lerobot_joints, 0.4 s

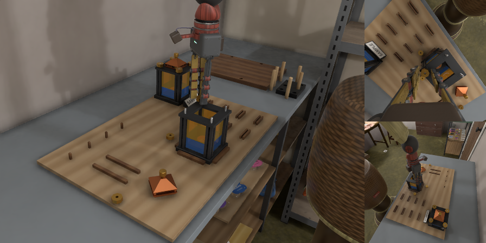R joints -25 11 38 99 0 32 143, 481 211 160, 0 0 -100, -88 47 0, 33. Torso joints 321. Camera -21 871 546, 56 -66 -50, -74 -67 5
{"j1.pos": -25.0, "j2.pos": 11.0, "j3.pos": 37.7, "j4.pos": 99.2, "j5.pos": 0.0, "j6.pos": 31.9, "j7.pos": 143.3, "grip.pos": 25, "t1.pos": 321.4}

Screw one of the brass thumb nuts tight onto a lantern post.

{"j1.pos": -25.2, "j2.pos": 10.9, "j3.pos": 37.7, "j4.pos": 99.4, "j5.pos": -0.4, "j6.pos": 31.9, "j7.pos": 90.4, "grip.pos": 25, "t1.pos": 321.4}
